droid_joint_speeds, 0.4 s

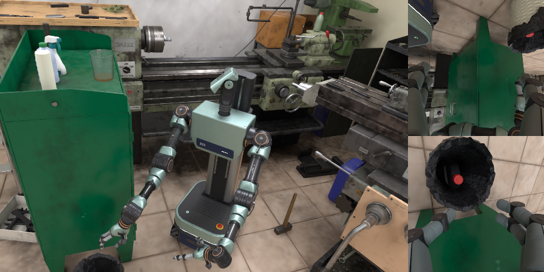R joints 56 -8 29 -30 -69 50, 738 -240 503, 32 -36 -87, 71 -52 48, 59, tips 0 -39 145, 12 38 146, -12 37 147. L joints 45 4 39 -125 102 -19, 576 99 516, -23 -79 -58, 95 -31 4, 126, tips 0 75 145, 12 -74 146, -12 -74 146. Torso joints 371. Camera 1430 471 1776, -78 -32 -54, -44 89 10

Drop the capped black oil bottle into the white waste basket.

[-0.19, -0.07, 0.56, -0.02, -0.34, -0.15, 0.53, 0.000, 0.000, 0.000, 0.000, 0.000, 0.000, 0.000, 0.000, 0.000, 0.00, 0.00, 0.00, 0.00, 0.00, 0.00, 0.00, 0.000, 0.000, 0.000, 0.000, 0.000, 0.000, 0.000, 0.000, 0.000, 0.000]
